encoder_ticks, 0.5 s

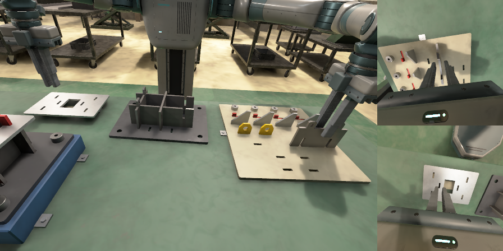R joints 105 67 -104 118 -85 87 -129, 508 -379 93, 0 0 -100, 1 100 0, 13. L joints 89 54 -88 79 89 -92 -65, 669 454 69, -1 0 -100, 100 0 -1, 28. Torso joints 639. Camera 1072 51 358, -80 4 -60, 1 100 6
3238,2805,867,3391,1080,3035,581,13,3061,2663,1052,2949,3064,1005,1309,28,639

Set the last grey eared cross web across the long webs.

3238,2805,867,3391,1080,3035,581,13,3039,2663,1052,2951,3052,1028,1311,28,639
